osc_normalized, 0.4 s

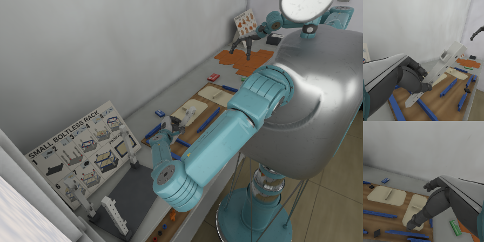R 412 -301 354, 8 39 -92, 99 -15 2, 96, tips 15 -12 123, 21 106 124, 4 106 125. L 389 203 202, -4 -80 -60, -93 25 -27, 16, tips 13 -28 126, 22 -58 126, 4 -60 125. Base. Camera -129 685 835, 55 -52 -65, -72 -69 -6

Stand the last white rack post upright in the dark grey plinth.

[0.000, 0.000, 0.000, 0.000, 0.000, 0.000, -1.00, 0.000, 0.000, 0.000, 0.000, 0.000, 0.000, 0.000, 0.000, 0.000, -0.080, 0.443, 0.002, -0.202, 0.150, 0.383, 0.97, 0.000, 0.000, 0.000, 0.000, 0.000, 0.000, 0.000, 0.000, 0.000, 0.000, 0.000, 0.000]
